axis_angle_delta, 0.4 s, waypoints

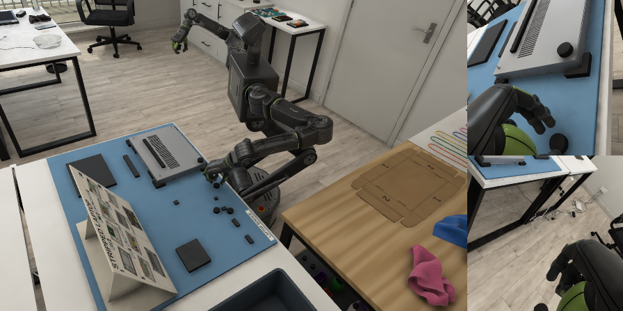R 302 -478 207, 0 0 -100, 76 64 0, 17, tips 17 24 107, 17 70 108, 7 43 74, -10 40 66, -21 39 59. L 269 443 43, 0 0 -100, -84 54 0, 26, tips 15 -26 124, 24 -67 125, 6 -68 125, -10 -40 66, -21 -39 59. Base. Camera 491 1351 954, -23 -74 -64, -97 24 7

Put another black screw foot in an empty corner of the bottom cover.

right position: 0.0 0.0 0.0; gripper: 1.8; thumb: 0.0 0.0 0.1; index: 0.1 -0.1 0.0; middle: 0.0 0.0 -0.1; ring: 0.0 0.0 -0.1; little: 0.1 0.0 -0.1
left position: 0.0 0.1 -2.0; rotation: 0.00 -0.11 0.99 0.5; gripper: 2.8; thumb: 0.0 0.0 0.0; index: 0.0 -0.1 0.0; middle: 0.0 -0.1 0.0; ring: 0.0 0.0 0.0; little: 0.0 0.0 0.0
base: 0.0 0.0 0.0
